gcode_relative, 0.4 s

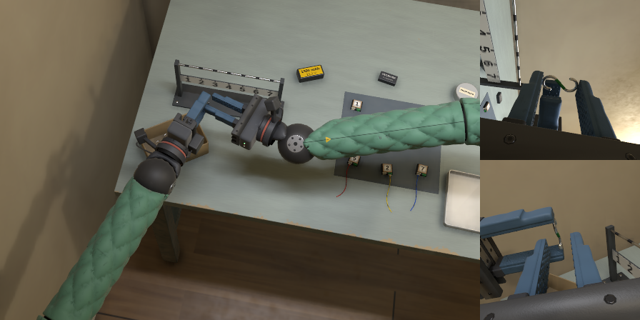R 842 -6 222, 77 63 -2, 63 -77 0, 24. L 850 16 229, 63 -77 0, -6 -5 100, 37. Camera 215 231 1393, 37 -18 -91, -39 -92 3

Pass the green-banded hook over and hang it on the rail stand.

T1 G91 G1 X3.6 Y3.5 Z0.2 A0.0 B0.0 C0.0 S0.0
T2 G91 G1 X0.1 Y0.6 Z-0.1 A0.0 B0.0 C0.0 S30.7
